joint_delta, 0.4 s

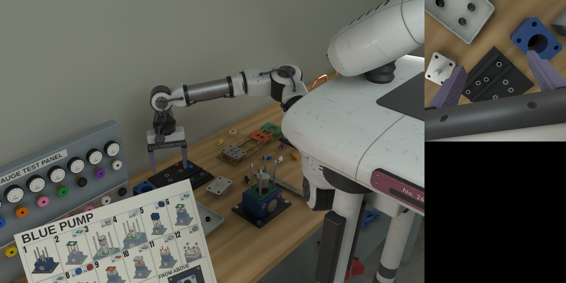R joints 38 108 -95 96 -65 84 88, 736 110 966, -11 6 -99, 54 84 -1, 87. Torso joints 626. Base. Camera -176 713 1751, 64 -55 -54, -67 -74 -3

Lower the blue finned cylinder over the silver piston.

R455496455446521425785509 B500500500
